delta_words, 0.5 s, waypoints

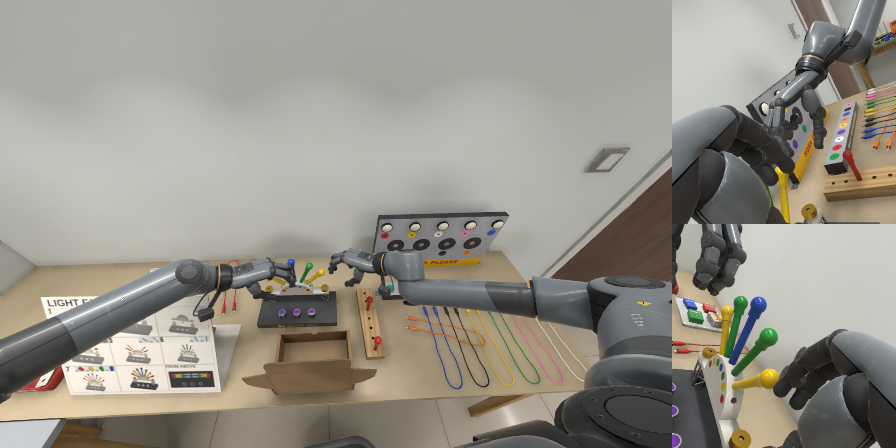R 15 583 408, -43 90 5, -72 -37 58, 43, tips 16 17 123, 26 77 124, 6 77 124, -13 40 67. L -148 536 333, 46 88 7, -74 43 -51, 44, tips 16 -17 123, 26 -77 125, 6 -77 124, -13 -40 67. Base. Camera 782, 0 67 74, 100 0 0

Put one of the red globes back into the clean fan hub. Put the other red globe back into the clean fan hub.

R right 37 down 25 near 17 tipaway 13 ccw 15 tipright 17t500501500i500499500m500500500r500500500 L right 110 down 1 near 52 tipaway 16 cw 26 tipleft 3 close 1t500500500i500500500m500500500r500500500 B500500500
